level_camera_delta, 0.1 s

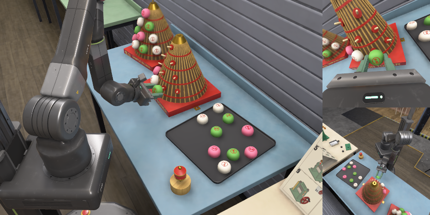R -66 769 1019, 64 45 62, 52 33 -79, 42. Base. Camera 864, -4 65 76, 100 6 0

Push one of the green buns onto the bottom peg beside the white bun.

R498498508504497491491 B500500500
